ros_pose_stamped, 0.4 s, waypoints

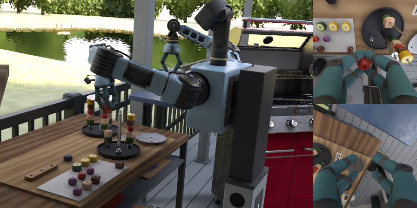R 443 -373 338, 0 0 -100, -88 -48 0, 27, tips 19 -22 131, 19 22 131, -19 22 131, -19 -22 131. L 461 131 237, -24 -1 -97, 7 -100 -1, 0, tips 19 6 131, 19 -8 132, -19 -8 131, -19 6 131. Base. Camera -467 1403 639, 47 -85 -24, -87 -50 6
right_pose: {position: {x: 0.4426, y: -0.3730, z: 0.3382}, orientation: {x: 0.860, y: -0.510, z: -0.002, w: 0.001}}
right_gripper: {position: 0.0270}
right_thumb: {thumb_x: 0.0186, thumb_y: -0.0216, thumb_z: 0.1313}
right_index: {index_x: 0.0186, index_y: 0.0216, index_z: 0.1313}
right_middle: {middle_x: -0.0186, middle_y: 0.0216, middle_z: 0.1313}
right_ring: {ring_x: -0.0186, ring_y: -0.0219, ring_z: 0.1313}
left_pose: {position: {x: 0.4610, y: 0.1305, z: 0.2373}, orientation: {x: 0.992, y: 0.038, z: -0.119, w: 0.001}}
left_gripper: {position: 0.0000}
left_thumb: {thumb_x: 0.0192, thumb_y: 0.0058, thumb_z: 0.1312}
left_index: {index_x: 0.0186, index_y: -0.0078, index_z: 0.1317}
left_middle: {middle_x: -0.0186, middle_y: -0.0080, middle_z: 0.1313}
left_ring: {ring_x: -0.0186, ring_y: 0.0062, ring_z: 0.1315}
base: {forward: 0.0000, left: 0.0000, turn_left: 0.000}

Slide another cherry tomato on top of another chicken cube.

right_pose: {position: {x: 0.4424, y: -0.3733, z: 0.3382}, orientation: {x: 0.860, y: -0.510, z: -0.002, w: 0.001}}
right_gripper: {position: 0.0273}
right_thumb: {thumb_x: 0.0186, thumb_y: -0.0218, thumb_z: 0.1313}
right_index: {index_x: 0.0186, index_y: 0.0220, index_z: 0.1313}
right_middle: {middle_x: -0.0186, middle_y: 0.0220, middle_z: 0.1313}
right_ring: {ring_x: -0.0186, ring_y: -0.0223, ring_z: 0.1313}
left_pose: {position: {x: 0.5109, y: 0.0558, z: 0.2280}, orientation: {x: 0.993, y: 0.038, z: -0.115, w: 0.004}}
left_thumb: {thumb_x: 0.0190, thumb_y: 0.0020, thumb_z: 0.1298}
left_index: {index_x: 0.0186, index_y: -0.0010, index_z: 0.1290}
left_middle: {middle_x: -0.0186, middle_y: -0.0022, middle_z: 0.1289}
left_ring: {ring_x: -0.0186, ring_y: -0.0001, ring_z: 0.1289}
base: {forward: -0.0001, left: 0.0001, turn_left: 0.000}
